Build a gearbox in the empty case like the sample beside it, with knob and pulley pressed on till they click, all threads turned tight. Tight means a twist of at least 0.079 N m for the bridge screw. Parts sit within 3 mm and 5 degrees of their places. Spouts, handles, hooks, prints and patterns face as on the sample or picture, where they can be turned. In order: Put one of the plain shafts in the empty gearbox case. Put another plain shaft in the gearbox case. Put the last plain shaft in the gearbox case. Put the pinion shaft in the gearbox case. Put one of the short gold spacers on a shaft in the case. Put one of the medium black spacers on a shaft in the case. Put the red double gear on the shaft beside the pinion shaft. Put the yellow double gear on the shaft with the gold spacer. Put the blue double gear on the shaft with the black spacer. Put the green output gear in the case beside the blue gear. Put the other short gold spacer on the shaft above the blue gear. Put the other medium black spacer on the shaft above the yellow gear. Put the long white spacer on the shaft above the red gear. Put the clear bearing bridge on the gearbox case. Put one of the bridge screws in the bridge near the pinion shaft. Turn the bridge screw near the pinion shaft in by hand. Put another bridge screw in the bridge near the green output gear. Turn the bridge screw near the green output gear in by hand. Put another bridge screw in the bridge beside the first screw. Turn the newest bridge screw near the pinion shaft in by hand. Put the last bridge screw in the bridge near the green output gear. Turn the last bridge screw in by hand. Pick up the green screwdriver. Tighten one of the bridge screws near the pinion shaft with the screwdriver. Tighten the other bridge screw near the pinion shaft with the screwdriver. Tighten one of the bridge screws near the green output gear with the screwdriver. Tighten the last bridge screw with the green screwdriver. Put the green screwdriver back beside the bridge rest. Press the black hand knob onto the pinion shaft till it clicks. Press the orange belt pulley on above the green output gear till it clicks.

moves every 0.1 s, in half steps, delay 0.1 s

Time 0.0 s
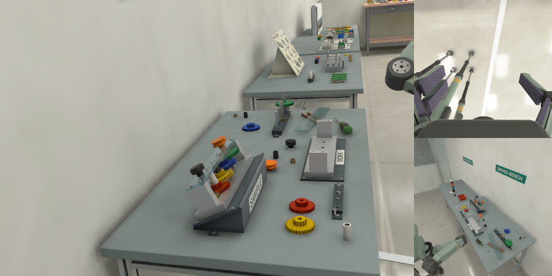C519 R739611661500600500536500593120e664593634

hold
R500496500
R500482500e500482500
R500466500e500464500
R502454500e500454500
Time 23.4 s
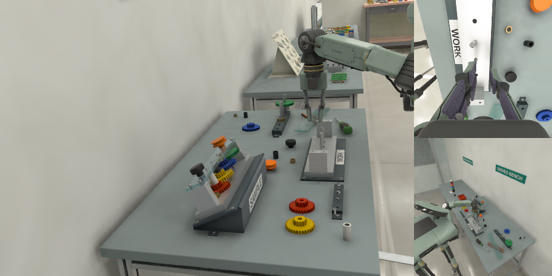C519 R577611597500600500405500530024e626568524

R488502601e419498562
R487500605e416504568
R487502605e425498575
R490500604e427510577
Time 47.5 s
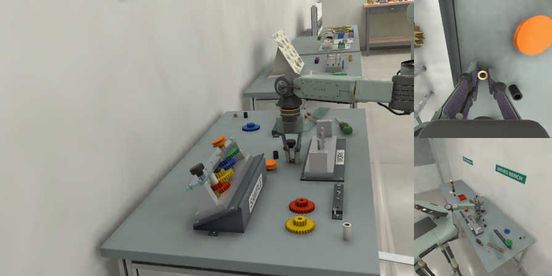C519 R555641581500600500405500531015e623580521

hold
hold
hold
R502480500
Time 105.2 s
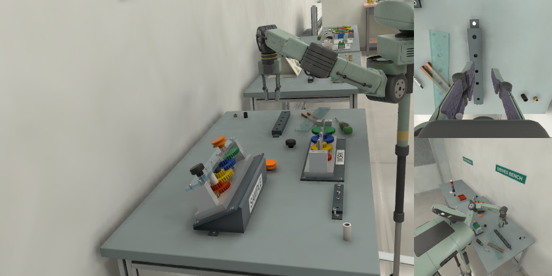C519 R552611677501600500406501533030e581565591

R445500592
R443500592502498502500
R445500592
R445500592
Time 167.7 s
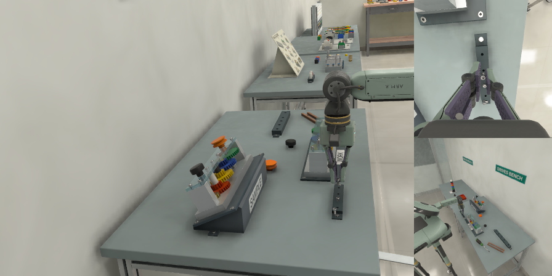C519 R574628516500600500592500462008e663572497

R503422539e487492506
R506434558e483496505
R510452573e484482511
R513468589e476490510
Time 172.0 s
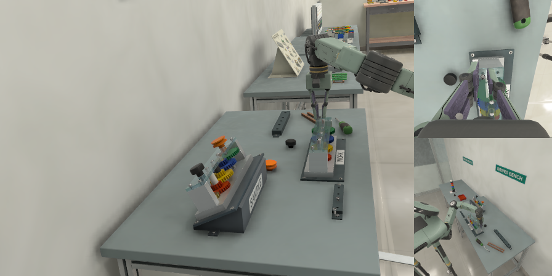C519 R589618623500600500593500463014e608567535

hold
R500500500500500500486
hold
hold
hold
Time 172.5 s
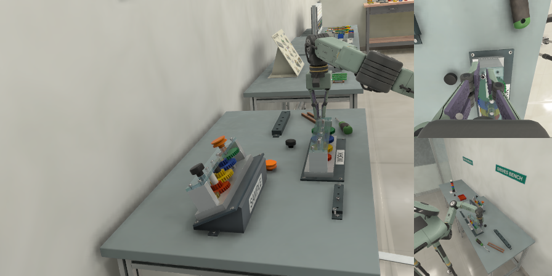C519 R589618623500600500593500463009e608567535

hold
hold
R500500500500510500500
R502500500500538500500
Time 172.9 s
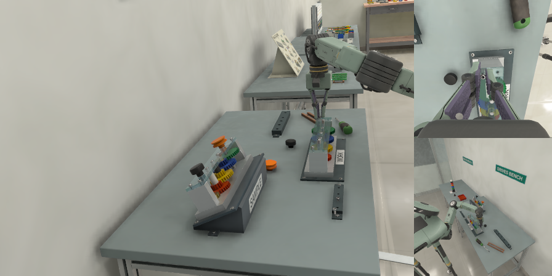C519 R589618623500600500593500463008e608567535

R502500498500568500500
R503500496500594500500e480546501
R503500496500610500500
R503500494500618500500e492524499
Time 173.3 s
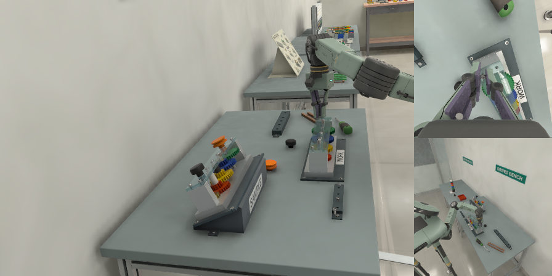C519 R590618623500600500567500425008e605573535

R501500494500616500500e503502496
R499500494500618500500e505498495
R497500493500616500500e505498495
R497500495500618500500e501504496
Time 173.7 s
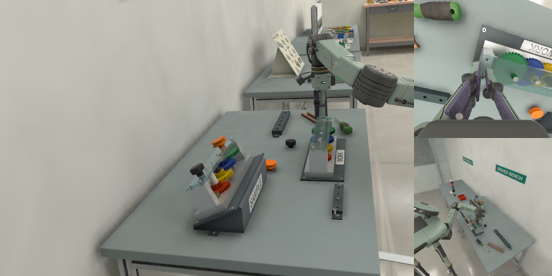C519 R590618621500600500486500401008e605577534

R495500495500620500500e503498496
R494500497500618500500e500502498
R494500497500616500500e502498500
R492500499500618500500e502496500
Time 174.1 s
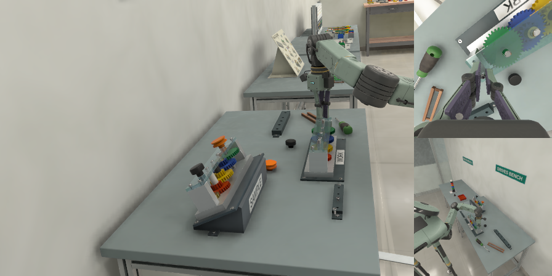C519 R589618620500600500415500448008e605577533

R492500501500616500500e497502504
R493500503500618500500e499496504
R493500503500618500500e497500506
R493500505500616500500e499494506
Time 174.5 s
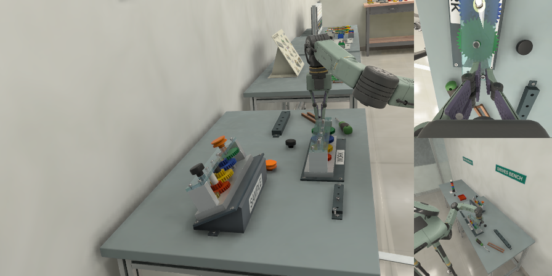C519 R588618620500600500406500534008e605577533

R495500505500618500500e495504507
R497500508500618500500e497496508
R497500508500618500500e497496508
R499500508500618500500e497496506
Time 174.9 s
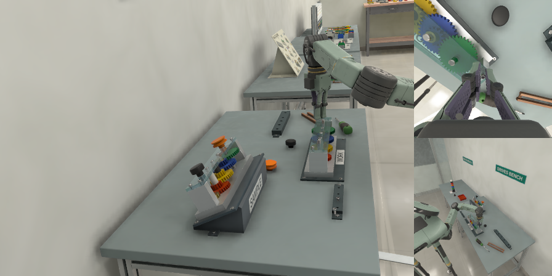C519 R587618621500600500465500594008e604577535

R501500508500618500500e495504507
R501500506500618500500e497500506
R503500507500610500500
R503500505500594500500
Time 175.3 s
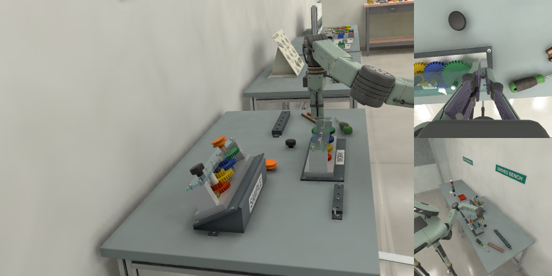C519 R587618622500600500549500587008e604577536

R502500502500566500500
R500500502500532500500
R500500502500510500500
hold
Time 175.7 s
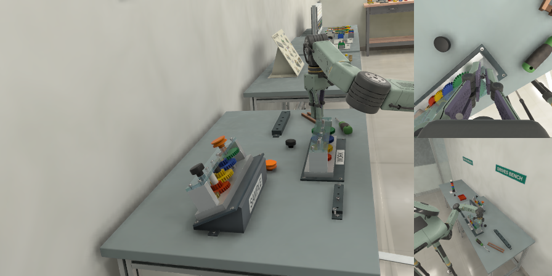C519 R587618623500600500585500552008e601581537

hold
R500500500500498500510
R500500500500498500506
hold
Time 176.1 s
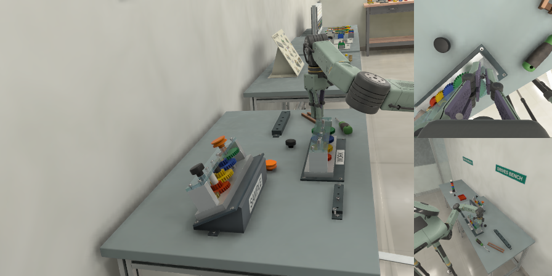C519 R587618623500600500586500552008e601581537

hold
R500500500
hold
hold
R498480498500494500504
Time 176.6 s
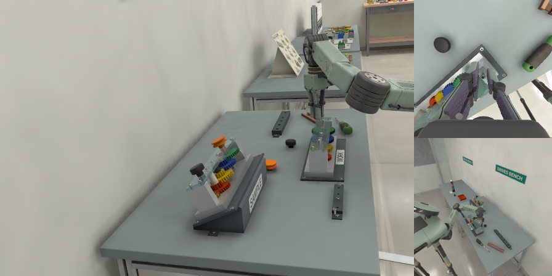C519 R587618623500600500585500552014e601581537

R499464494500482500500
R497462479502456500500e523464482
R494474462502432500500e536460466
R493486448500416500500
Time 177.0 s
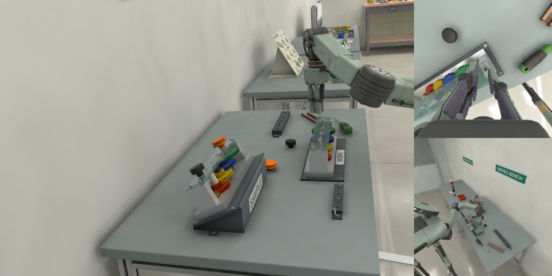C519 R587612620500600500571500570018e604577536

R492496442500410500500
R492500438500410500500
R491500436500410500500
R490500437500410500500
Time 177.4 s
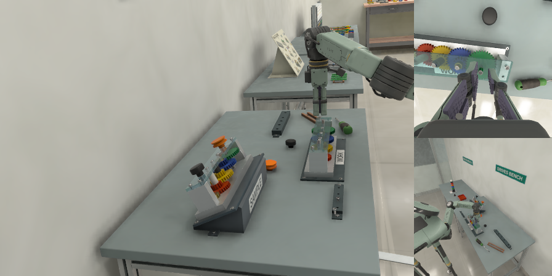C519 R585610607500600500512500599018e614570525

R490500437500410500500e559468463
R491500436500408500500e555480465
R491500434500408500500e543502465
R490500437500410500500e542498471
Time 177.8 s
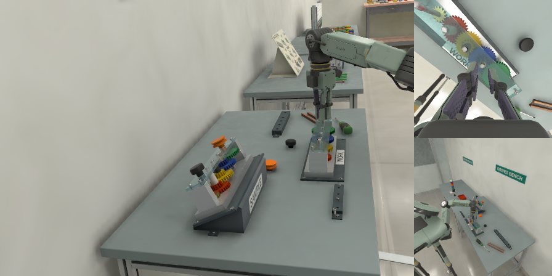C519 R583610593500600500446500584018e626565516

R490500437500408500500e547488474
R493500436498408500500e539502474
R491500436498408500500e539502476
R489500435500408500500e540498478
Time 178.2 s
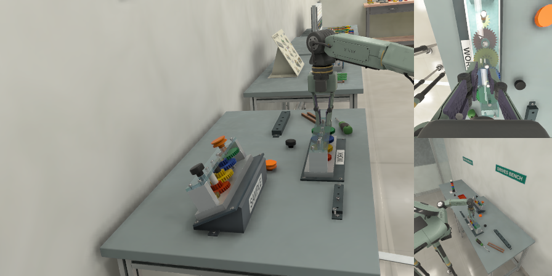C519 R581611579500600500405500530018e635565510

R492500438500410500500e536506478
R493500436500408500500e538500482
R490500437498410500500e540488489
R491498436498410500500e531502487
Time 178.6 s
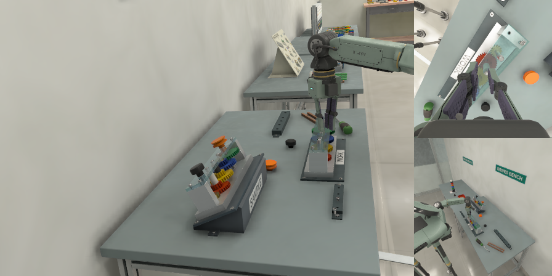C519 R579611565500600500408500461018e644566505

R490500437500410500500e531502487
R491502436500408502500e530498489
R491500436498408502500e524506488
R491500436498408500500e524500492
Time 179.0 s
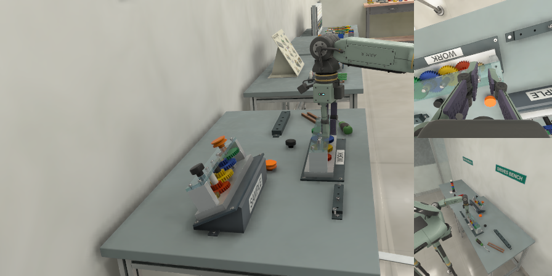C519 R577610551500600500453500411018e651565503

R490500437500410500500e521502493
R492500438500410500500e517508493
R492500438500408500500e519500495
R490502437498408500500e513504494
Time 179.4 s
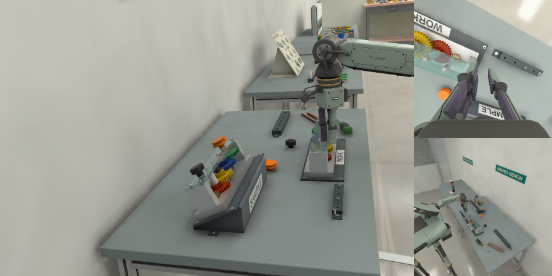C519 R575611537500600501520501402018e656567501

R492506442498410500500e509508493
R491512444498408500500e513500496
R493514446498408502500e512494500
R494518450498408502500e507514493
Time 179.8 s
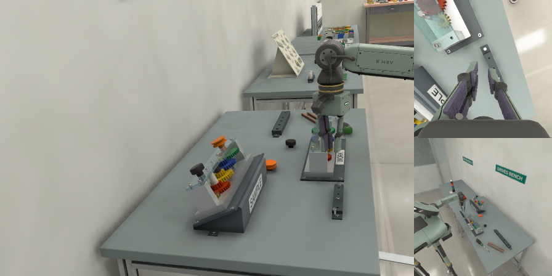C519 R573612524500600500578500437018e658567500

R494526452500414500500e503516492
R492538452500442500500e503516492
R492548450500472500500
R494560452
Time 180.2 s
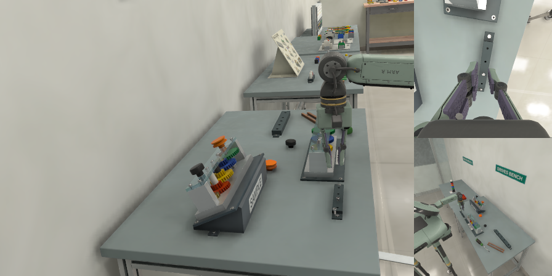C519 R572619514500600500599500485018e660570498

R493570458498498502500
R495560471498500502500
R499542484
R499522492
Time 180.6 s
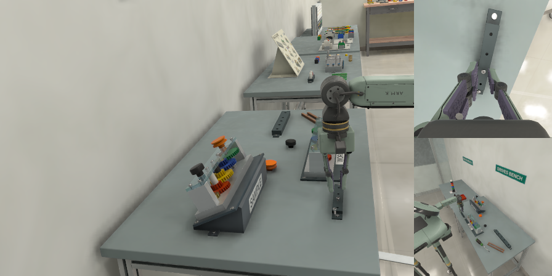C519 R571632506500600500599500487018e660577496

hold
hold
hold
R502510500
R502518502
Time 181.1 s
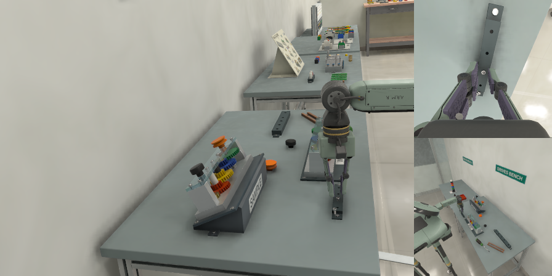C519 R570634505500600500599500487018e660578495

R502522502
R500518500
R500510500
hold
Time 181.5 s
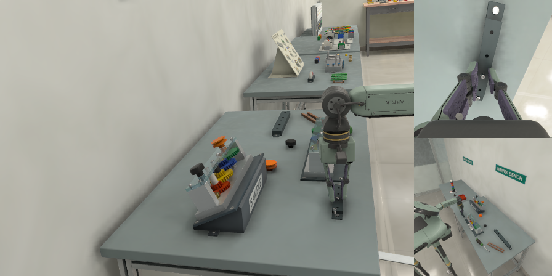C519 R571638505500600500599500487018e660580495

hold
hold
R500500500500500500482
hold
hold
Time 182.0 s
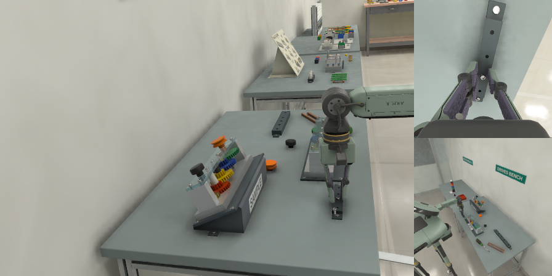C519 R571638505500600500599500487015e660580495

hold
hold
hold
hold
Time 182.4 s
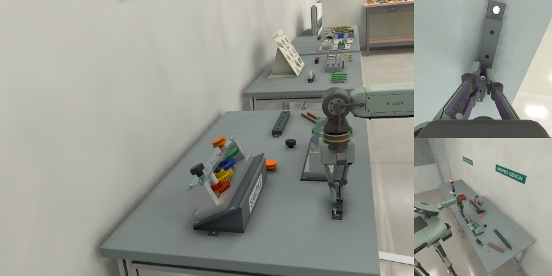C519 R571638505500600500599500487008e660580495

hold
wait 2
R500482500
R500462502
R501440508
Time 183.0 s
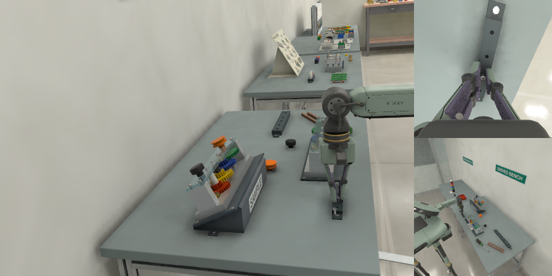C519 R571637505500600500599500487008e661579495

R501426516
R500422522
R501422529
R501430543
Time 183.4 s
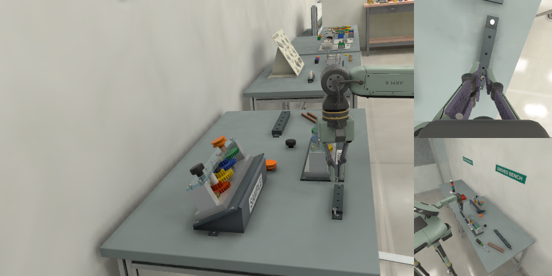C519 R571622508500600500599500486008e660572497

R502442559
R503460580e481494507
R504476594e471512501
R503490600e470502507
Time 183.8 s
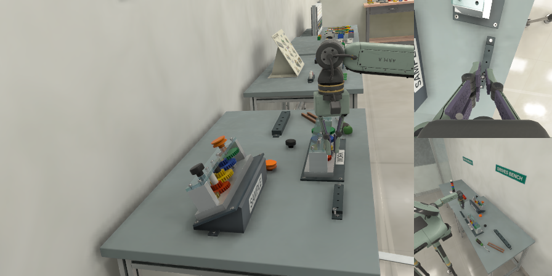C519 R571609521499600499599500487008e658566500

R503498602e471490513
R504508594
R503520580
R502530549
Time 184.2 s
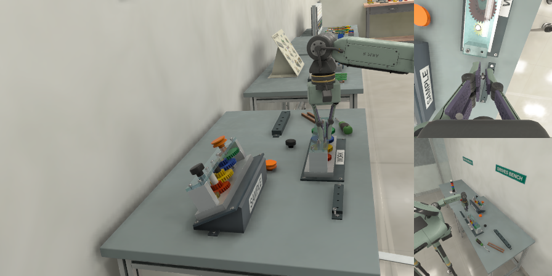C519 R572609542500600499599500487008e651565503

R501532516
R500522500
hold
R500500500
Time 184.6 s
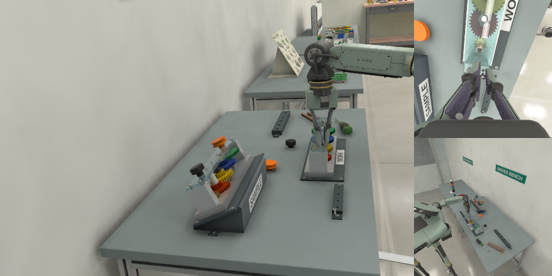C519 R572615549500600500599500487008e649566503

hold
hold
R500504500
R502510500
R502512500
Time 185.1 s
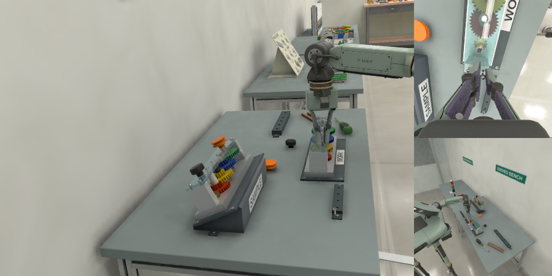C519 R572615549500600500599500487008e649567503

R500510498
R498510498
R498512498
R500508500
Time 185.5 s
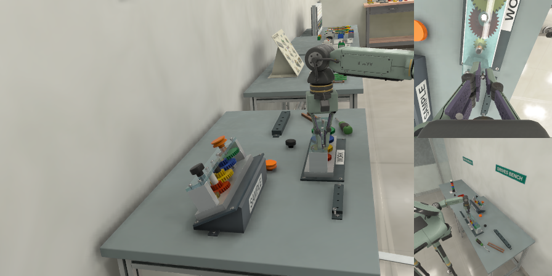C519 R572617548500600500599500487008e649568502

hold
hold
R500500500500500500510
R500500500500500500506
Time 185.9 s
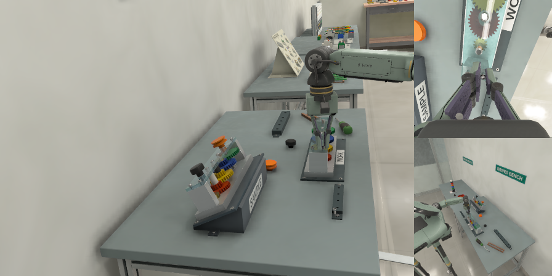C519 R572618548500600500599500487008e649568502

hold
R500500500
hold
R500498500
R500496500
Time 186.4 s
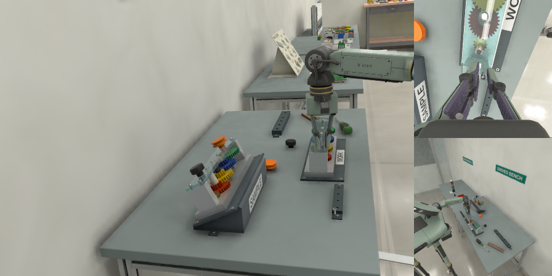C519 R572618548500600500599500487014e649568502

hold
hold
hold
R500500500500500500486
hold
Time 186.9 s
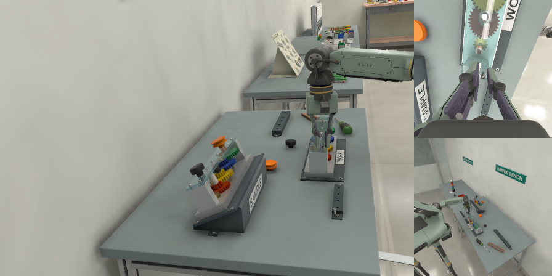C519 R572618548500600500599500487014e649568502

hold
hold
hold
hold
